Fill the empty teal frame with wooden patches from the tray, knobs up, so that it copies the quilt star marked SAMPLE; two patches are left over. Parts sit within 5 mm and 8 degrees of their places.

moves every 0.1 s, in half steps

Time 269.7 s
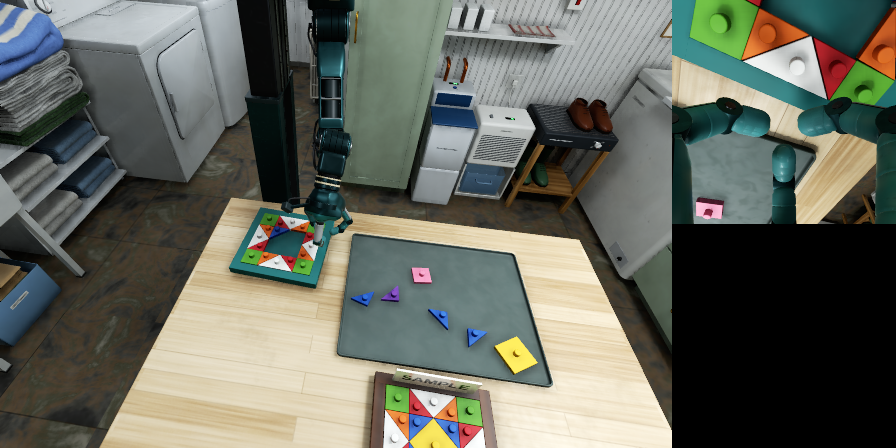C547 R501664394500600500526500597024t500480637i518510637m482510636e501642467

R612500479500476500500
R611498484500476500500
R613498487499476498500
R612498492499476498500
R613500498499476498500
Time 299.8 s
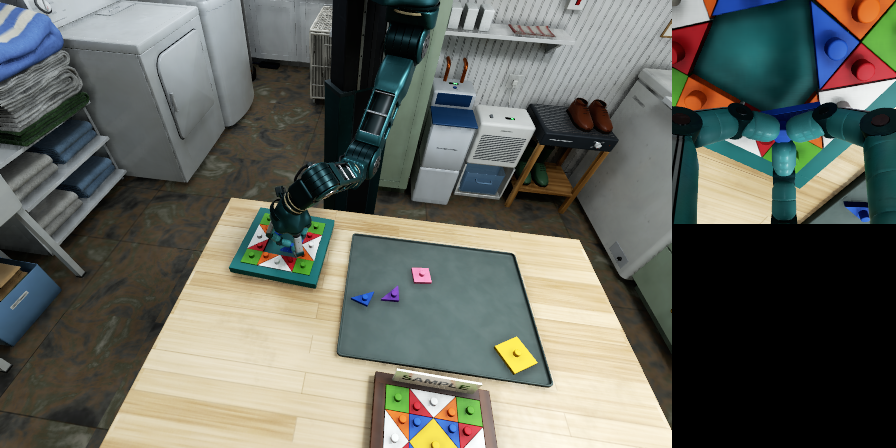C547 R477671390500600500599500487009t500487635i510506636m488507636e523638442

hold
R500500500
hold
R500506500
R500514500
R500518500
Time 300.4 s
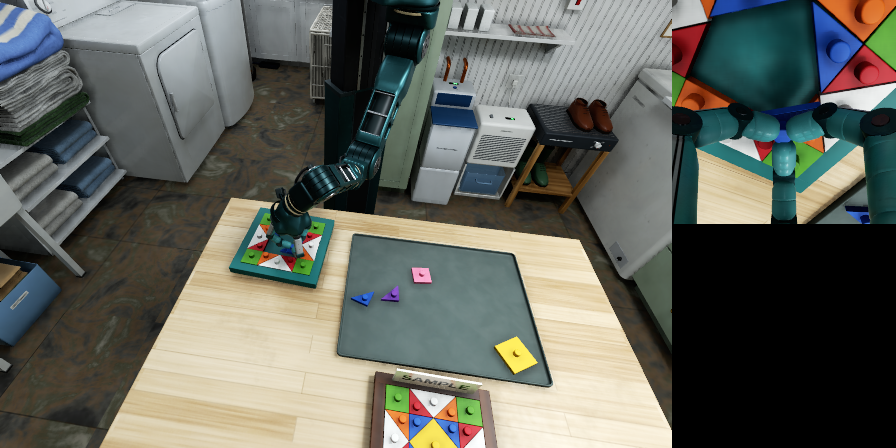C547 R477672390500600500599501487009t500487635i510506636m488507636e523639442

R500516500
R500514500
R500514500
R500512500
R500508500
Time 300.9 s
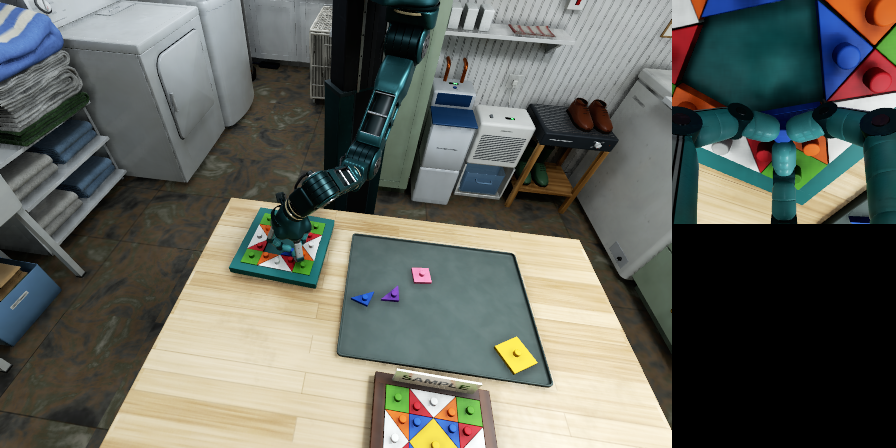C547 R477676390500600500599501487009t500487635i510506636m488507636e523639443

R502506499
R502506499m512492490
hold
Ri487492489m513491489
Rt500510493i486491487m515490487
Rt500511492i484490485m516490485
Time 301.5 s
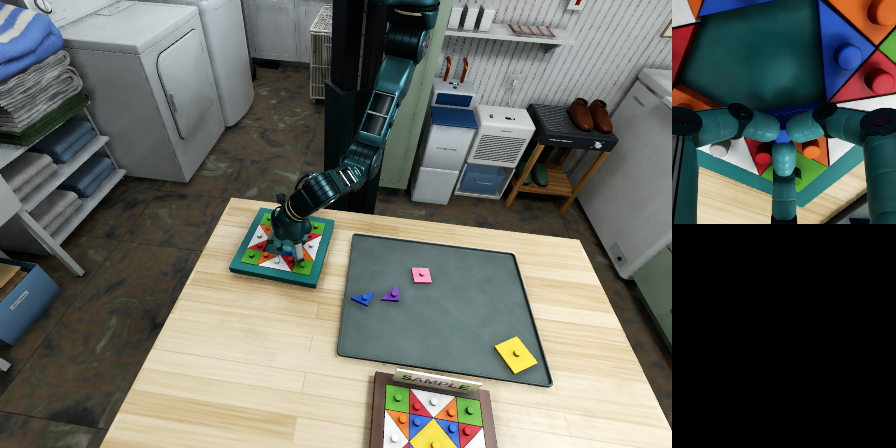C547 R477677390500600500599501487009t500487635i510506636m488507636e523640443

Rt500509494i487492489m514491489
R500500500t500503498i495497497m505497497
R500498500t500499500i501500500m499500500
Rt500498500
R499498498t500498500i502501500m498501500
Rt500498500i502501500m498501500
R500496500t500495500i506504500m495503500
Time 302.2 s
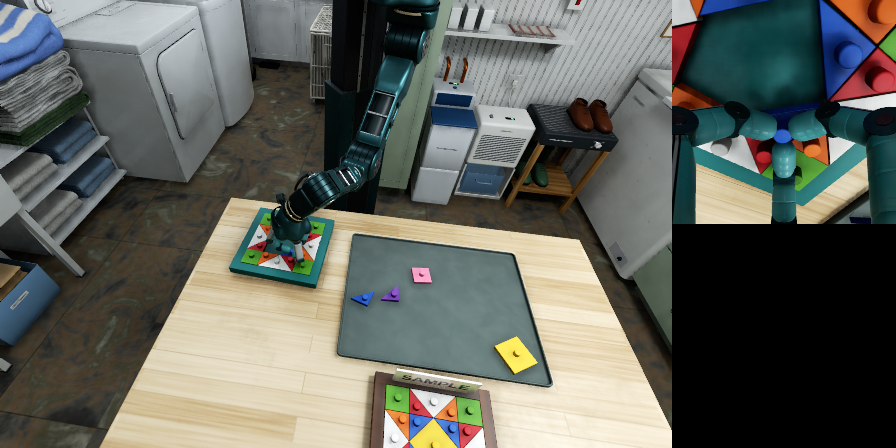C547 R477676389500600500599500487013t500485636i512507636m486508636e523639443

Rm496502500
hold
hold
hold
R503476501t500499501
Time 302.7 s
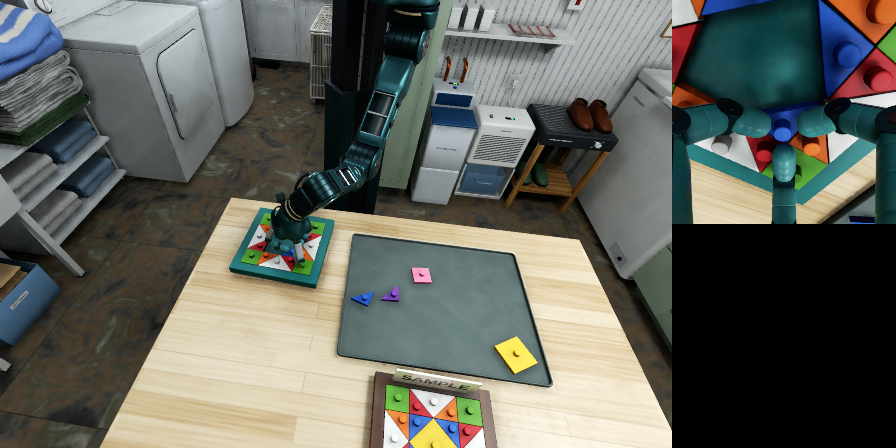C547 R477676389500600500599500487023t500480636i517510636m483510636e523639443

R503450503499506498500
R505442507500518500500
R508454514500530500500
R514472514498536501500
R513486506496538500500
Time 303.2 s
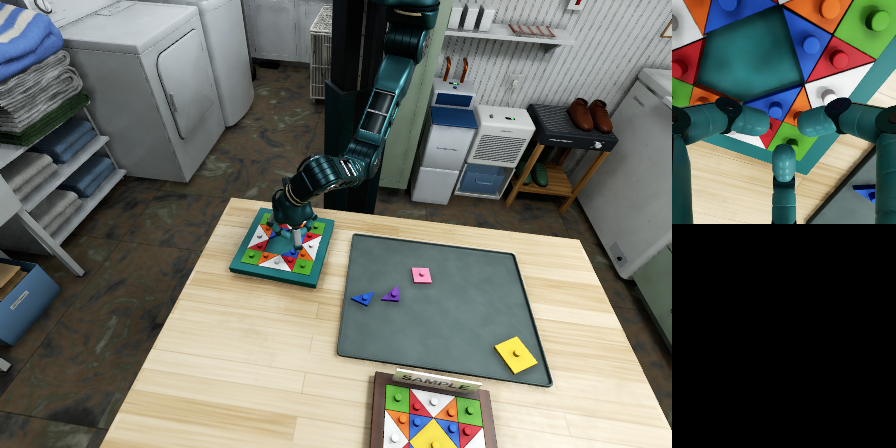C547 R479665392500600500596500472024t500479637i517510636m483510636e523636440

R513496482486532497500
R512502457473524497500
R512504446469522497500
R513502448469524497500
R513498450470524494500
